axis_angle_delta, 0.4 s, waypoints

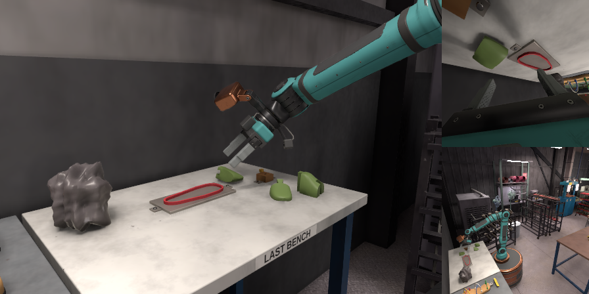R 528 249 85, 23 67 -70, -96 25 -8, 89. Camera -236 592 287, 91 -37 -20, -38 -93 -1

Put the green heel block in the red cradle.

position: 3.5 -4.3 0.6; rotation: 0.36 -0.02 0.93 29.4
